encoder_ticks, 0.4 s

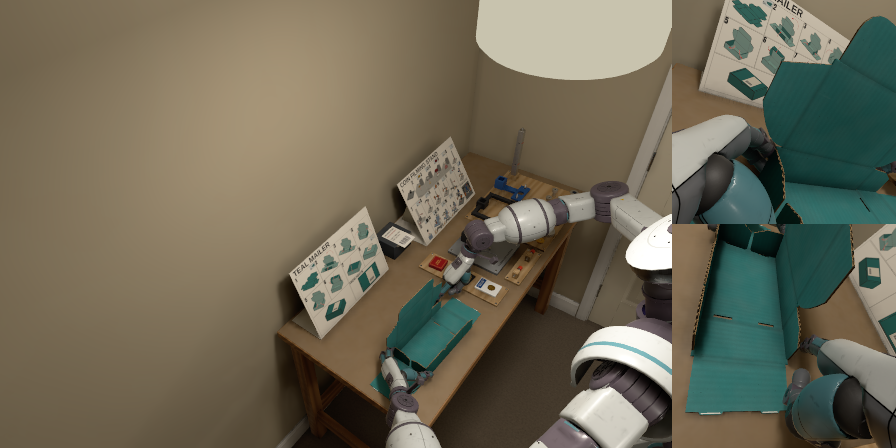R joints 85 47 -86 100 76 -58 -9, 658 -150 23, -13 -22 -97, 46 85 -26, 0, tips 36 102 108, 38 177 119, 7 41 89. L joints 43 67 -58 107 130 -7 -6, 606 216 25, 3 -85 -53, -100 -3 -2, 119, tips 22 15 151, 30 -134 149, 7 -134 154. Torso joints 511. Base. Camera 35 973 1493, 56 -49 -66, -71 -70 -8
3018,2586,1073,3187,2914,1384,1946,0,36,102,108,38,177,119,7,41,89,2532,2814,1389,3265,3530,1964,1981,119,22,15,151,30,-134,149,7,-134,154,511,0,0,2048

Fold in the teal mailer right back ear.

3009,2599,1068,3233,2887,1383,1964,0,36,102,109,38,177,119,7,46,83,2540,2814,1378,3262,3529,1963,1987,113,20,-11,155,30,-116,154,5,-115,155,511,0,0,2048
